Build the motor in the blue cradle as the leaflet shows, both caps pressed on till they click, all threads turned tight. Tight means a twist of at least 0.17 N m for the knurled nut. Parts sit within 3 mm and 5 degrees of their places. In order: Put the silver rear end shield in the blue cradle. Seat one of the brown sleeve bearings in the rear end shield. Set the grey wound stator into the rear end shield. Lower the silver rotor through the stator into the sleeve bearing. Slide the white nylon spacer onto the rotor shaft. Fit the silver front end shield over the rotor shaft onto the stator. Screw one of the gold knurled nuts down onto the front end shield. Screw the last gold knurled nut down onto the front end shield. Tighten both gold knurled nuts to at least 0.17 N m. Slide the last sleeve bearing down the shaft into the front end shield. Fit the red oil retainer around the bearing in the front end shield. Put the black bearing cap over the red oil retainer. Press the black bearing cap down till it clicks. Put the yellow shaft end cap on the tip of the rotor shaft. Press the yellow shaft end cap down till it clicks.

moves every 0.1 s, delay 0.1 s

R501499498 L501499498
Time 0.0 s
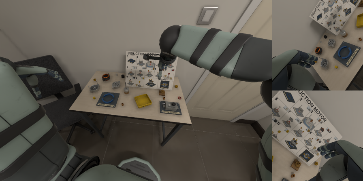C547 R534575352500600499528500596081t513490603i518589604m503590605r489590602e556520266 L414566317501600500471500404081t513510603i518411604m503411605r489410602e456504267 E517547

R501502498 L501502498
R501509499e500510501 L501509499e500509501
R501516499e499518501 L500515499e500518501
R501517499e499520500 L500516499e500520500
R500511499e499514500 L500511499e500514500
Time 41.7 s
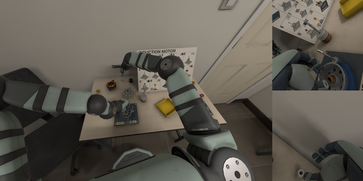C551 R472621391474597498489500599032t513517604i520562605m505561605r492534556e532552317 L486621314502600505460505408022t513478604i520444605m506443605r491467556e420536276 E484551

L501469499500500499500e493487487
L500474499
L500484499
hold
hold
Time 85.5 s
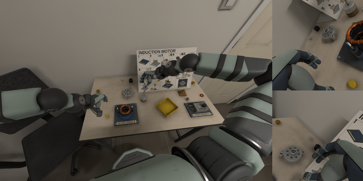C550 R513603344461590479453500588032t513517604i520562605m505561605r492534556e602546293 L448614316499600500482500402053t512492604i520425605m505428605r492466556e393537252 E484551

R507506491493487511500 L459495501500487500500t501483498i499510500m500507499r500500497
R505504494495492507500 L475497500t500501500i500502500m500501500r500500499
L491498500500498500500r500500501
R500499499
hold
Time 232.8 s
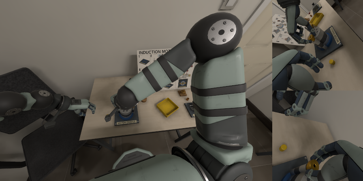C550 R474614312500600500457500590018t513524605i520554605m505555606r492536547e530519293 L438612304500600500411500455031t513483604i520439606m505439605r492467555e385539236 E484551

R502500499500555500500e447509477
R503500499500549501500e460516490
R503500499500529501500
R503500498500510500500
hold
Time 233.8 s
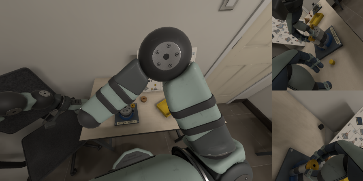C550 R475615312500600501527499596020t514522605i521554606m505555606r492536547e514522286 L438613304500600500411500455031t513483604i520439606m505439605r492467555e385539236 E484551

R501499499499471499500t499500500i500501500m500501500
R501499499499456499500t499499500i500501500m500502500
R501499499500449500500t499496500i500503500m500504500
R501500499500448500500i500504500m500504500
R501500499500450500500
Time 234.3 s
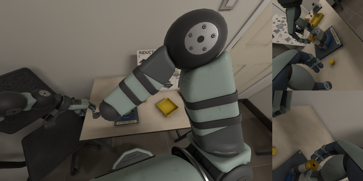C550 R475614312501600500462500592026t513519605i521558606m505558606r492536547e533518294 L438612304500600500411500455031t513483604i520439606m505439605r492467555e385539236 E484551

R501500500500450500500t500500499r500499504e558514528
R501499500500450500500r500498506
R500499499500449500500i499500500r500498507
R500500499500448500500
R500500500500448500500r500500503
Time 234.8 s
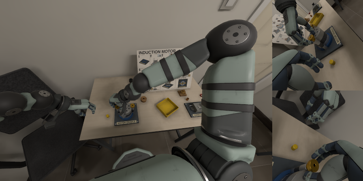C550 R474615312500600500403501526029t513519604i520560606m505560606r492533553e558528306 L438612304500600500411500455031t513483604i520439606m505439605r492467555e384540236 E484551

R500499499501448500500t499500500
R500499499501447500500
R501500499500447500500
R501500498500448499500
R502500498500448499500
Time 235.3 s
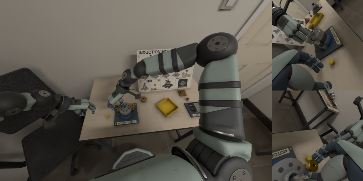C550 R474614312500600500423500437029t512519604i520560606m505560606r492534555e549533310 L438612304500600500411500455031t513483604i520439606m505439605r492467555e384539236 E484551

R502499498500448500500
R502499498500448500500
R503499498500449500500
R502499498500464499500
hold
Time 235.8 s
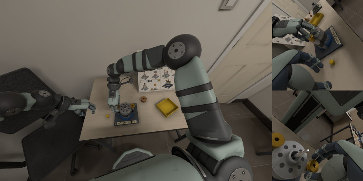C550 R475614312500600500504500400029t512519604i520560606m505560606r492534555e525532304 L438612303500600500411500455031t513483604i520439606m505439605r492467555e385539236 E484551

R502500499500497500500
hold
hold
R501499499
R500499499
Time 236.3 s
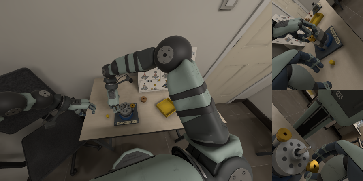C550 R475614312500600500510500401029t512519604i520560606m505560606r492534555e524532303 L438612303500600500411500455031t513483604i520439606m505439605r492467555e385539236 E484551

hold
hold
hold
Rt500502500i500495499m500495499
Rt500504500i500493499m500494499
Rm500494500
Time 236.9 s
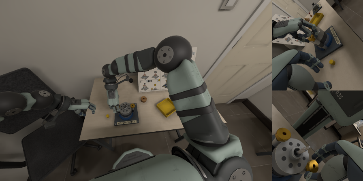C550 R474614312500600500510500400026t512520604i520557605m505558605r492534555e524532304 L438612303500600500411500455031t513483604i520439606m505439605r492467555e385539236 E484551

Rt500499500i500496500m500495500
Ri500500501m500495500
Rt500503500i500499500m500499500
Rt501508499i500498499m500498499r500500499
Rt501509498i499497498m500497498r500500497
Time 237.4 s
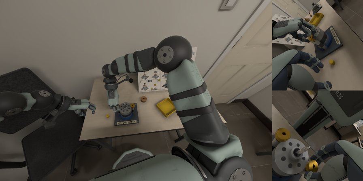C550 R474614312500600500510500400020t513521604i520553605m505553606r492534555e525532304 L438612304500600500411500455031t513483604i520439606m505439605r492467555e385539236 E484551

Rt500506499i499498499
Rt500507498i499497499
Rm500496498r500500498
R501499500500508500500t501508498i500496499m500495498r500500498e510504508
R501499500500529500500r500500498
R501500500500546501500t501509498r500500498
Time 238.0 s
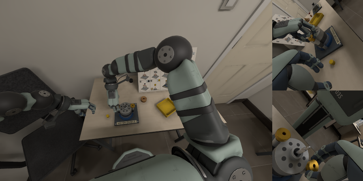C550 R474615312501600500500500400019t513522604i520553605m506553605r492534551e531533307 L438613304500600500411500455031t513483604i520439606m505439605r492467555e385539236 E484551

R501500500500553501500i499496499r500500498
R501499500500554500500t501510498i499495499m499494498r500501498
R500499500500554500500
R500500499500554501500r500501499
R500500499500555501500r500501499
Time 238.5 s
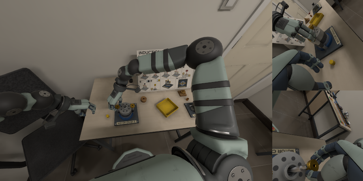C550 R474615312501600500419501442019t512522604i520553605m505553605r492535548e556536312 L438613303500600500411500455031t513483604i520439606m505439605r492467555e384540236 E484551

R501500500500555501500
R501499500501555500500e503489492
R502499500501553500500
R501500499500551501500
R501499499500550501500
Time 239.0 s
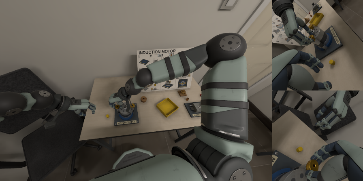C550 R474614312501600500406500535019t512523604i520554605m505554605r492536547e555528307 L438612304500600500411500455031t513483604i520439606m505439605r492467555e385539236 E484551

R501499499500550500500
R501499499500550500500
R501500499501552500500
R501500499501553500500
R502499499500554501500e447507475
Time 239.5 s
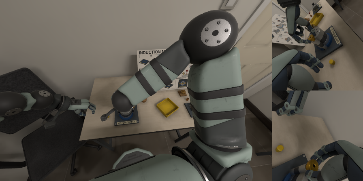C550 R474615312501600500470500595019t512523604i520554605m505554605r492536547e525519290 L438612304500600500411500455031t513483604i520439606m505439605r492467555e385539236 E484551

R502500499500552501500e458519492
R502500499500535500500
R502499499500515500500
hold
hold
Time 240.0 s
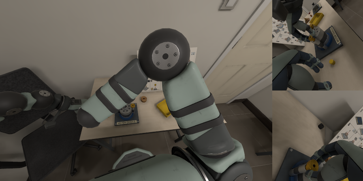C550 R475615312500600500530500595019t512522604i520554605m505553605r492536547e514524288 L438612304500600500411500455031t513483604i520439606m505439605r492467555e385539236 E484551

R501500499500498500500t500508498m500495498
R501500499500496500500t500503499i500498499m500498499
R501499499500492500500t500499500i500501500m500501500e503494495
R501499499500486500500
R501499499500472500500t500499500i500501500m500501500
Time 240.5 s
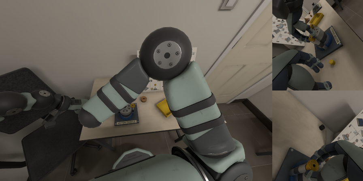C550 R475615313500600500522500598021t513521604i520555605m505554605r492536547e515521287 L438612304500600500411500455031t513483604i520439606m505439605r492467555e385539236 E484551

R501500499500457500500i500501500m500501500
R501499499500449500500t499497500i500502500m500503500
R501499499500448500500i500503500m500503500
R501499499500448500500t500499500
R501500500500449500500i500502500m500503500r500499502e559515528
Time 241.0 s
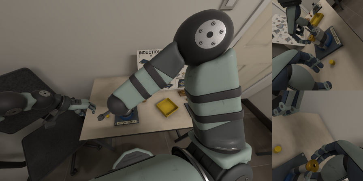C550 R474615312500600500445500584027t512519604i520558605m505558606r492536547e540521299 L438612304500600500411500455031t513483604i520439606m505439605r492467555e385539236 E484551

R501500500500450500500m500502500r500499504
R501499499501450500500r500499505
R500500499501448500500r500499505
R500500500500447499500r500499504
R500500500500447499500r500500503
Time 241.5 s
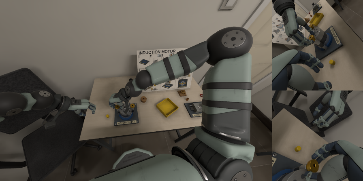C550 R474615312500600500400500507028t513519604i520559605m505560606r492534553e559531308 L438613304500600500411500455031t513483604i520439606m505439605r492467555e384540236 E484551

R500499499500447500500
R501499498500447500500
R501499498500447500500m501500500
R502500498500447500500
R502500498500447500500
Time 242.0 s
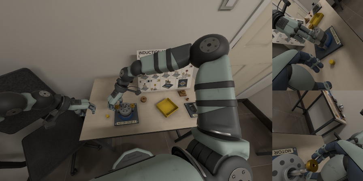C550 R474615312500600500437500422028t513519604i520559605m505560606r492534555e544533310 L438613303500600500411500455031t513483604i520439606m505439605r492467555e384539236 E484551

R502499498500448500500
R502499498500449499500
R502499498500465499500
R502499499500484500500
hold
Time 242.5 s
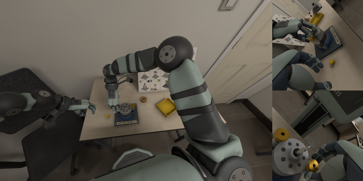C550 R475615312501600500511500401028t513519604i520559605m506560606r492534555e525532304 L438613304501600500411500455031t513483604i520439606m505439605r492467555e385539236 E484551

hold
Ri500499500m500498500
Rt500504500i500495500m500495500
Rm500494500
Rt500504501i500494500m500494500
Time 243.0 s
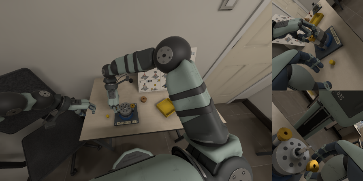C550 R474615312500600500512500401024t513521604i520557605m506557606r492534555e524532304 L438613303500600500411500455031t513483604i520439606m505439605r492467555e385540236 E484551

Rt500499500i500494500m500494500
Rt500501500i500498500m500498500
Rt500506498i499498499m499497498
Rt501511497i499497498m499496497r500500498
R501500500500502500500t501514496i499495498m499494497
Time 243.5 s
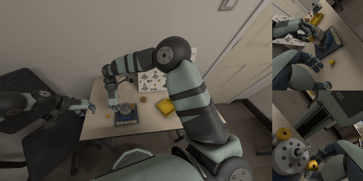C550 R474615312500600500511500401020t513521604i520553606m505554606r492534555e524532304 L438613304500600500411500455031t513483604i520439606m505439605r492467555e385540236 E484551

R501499499500518500500t501512497m500494498r500500497
R501499499500538500500e541505518
R501499500500551501500r500500498
R501499500500554501500r500500498
R500500500500554500500
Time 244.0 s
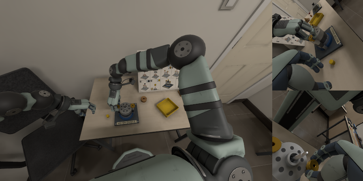C550 R474614312500600500457500410019t513523604i520553605m505554606r492534552e544534310 L438612303500600500411500455031t513483604i520439606m505439605r492467555e385539236 E484551

R499500499500554500500r500500498
R500499499501554500500
R501499500501555501500r500500498e526497496
R501500500500554501500
R501500500500555501500
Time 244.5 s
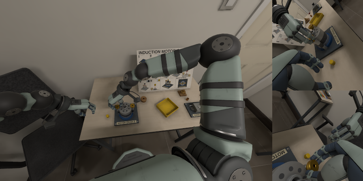C550 R474615312501600501401501486019t512522604i520553605m505554606r492534549e560532309 L438613304500600500411500455031t513483604i520439606m505439605r492467555e384539236 E484551

R501499499500553500500r500501499
R501499499500551500500e465479484
R501499499500550501500
R501499499501549501500
R501499499501550500500i499494498m500493497r500501499
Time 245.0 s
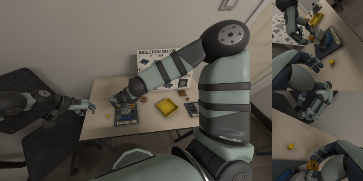C550 R474615312500600500430500571019t512523604i520554605m505554606r492535548e541520299 L438612303500600500411500455031t513483604i520439606m505439605r492467555e385539236 E484551

R501499499500554500500e436493468
R501500499500555501500
R502500500500555501500e450512481
R502499499500546501500e464518494
R502499499500526500500
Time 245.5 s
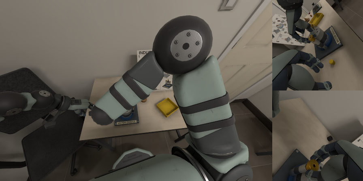C550 R475615313500600500517500599018t512523604i521553605m506554606r492536547e515523288 L438613304500600500411500455031t513483604i520439606m505439605r492467555e385539236 E484551

hold
hold
hold
R501499499500498500500t501506499i499497499m500496499
R501499499500495500500t500501500i500499500m500499500e502497497
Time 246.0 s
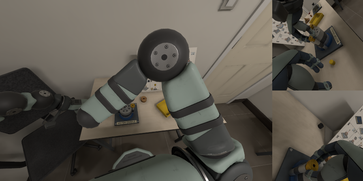C550 R475615313501600500530500595019t513523604i521553605m506554605r492536547e513524288 L438612304500600500411500455031t513483604i520439606m505439605r492467555e385539236 E484551

R501499499500492500500t500499500i500501500m500501500e504493494
R501499499500487500500
R501500499500471500500t499499500i500501500m500501500
R501500500500456500500i500501500m500501500
R501499499500449500500t499497500i500503500m500503500
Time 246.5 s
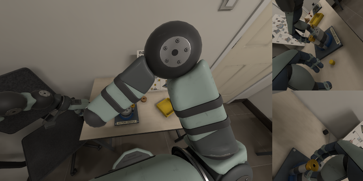C550 R475615313501600500498500600023t513521604i521555605m506556606r492536547e522519289 L438612304501600500411500455031t513483604i520439606m505439605r492467555e385539236 E484551

R501499499500447500500t500497500
R502500499500448500500t500498500e561509531
R501500500500448500500t501500500i500502500m500502500r500499504e556508521
R501499500500449500500t500501500i499501500m500501499
R500498499500448500500r500499504
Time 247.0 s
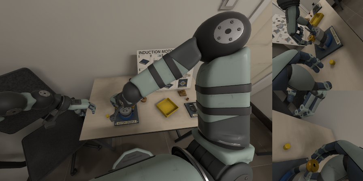C550 R474615312501600500418500557028t513518604i521559605m506559606r492535549e550522301 L438612304500600500411500455031t513483604i520439606m505439605r492467555e384539236 E484551

R500500499500448500500r500499504
R500500500500447500500r500499504
R500499500500446500500
R500499499501446500500r500500502
R501500498501446500500
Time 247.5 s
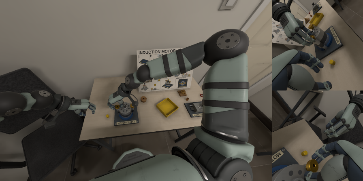C550 R474614312500600500406500467028t512519604i520559605m506559605r492534555e555531308 L438612304500600500411500455031t513483604i520439606m505439605r492467555e384539236 E484551

R502500498500446499500
R502500499500446499500
R502499498500447500500
R502499498500447500500
R502499498500448499500
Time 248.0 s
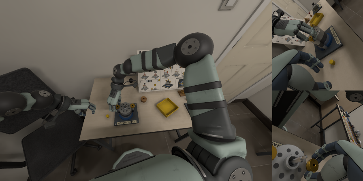C550 R474615312500600500475500403028t512519604i520559605m506559605r492534555e532532306 L438612303500600500411500455031t513483604i520439606m505439605r492467555e385539236 E484551

R502499498500463499500
hold
hold
hold
R502500500500500500500
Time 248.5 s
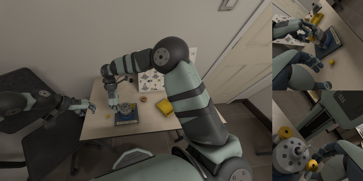C550 R475614312500600500517500401028t512519604i520559605m506559605r492534555e522532303 L438612304500600500411500455031t513483604i520439606m505439605r492467555e385539236 E484551

hold
hold
R500499498
hold
hold
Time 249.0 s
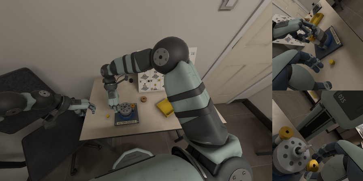C550 R474614312501600500517500401028t512519604i520559605m506559605r492534555e522532303 L438612303500600500411500455031t513483604i520439606m505439605r492467555e385539236 E484551

hold
Rt500503500i500497500m499498500
Rt500505500i500495500m499496500
Ri500495500m500496500
Rt500499500i500495500m500496500
Ri500495500m500496500
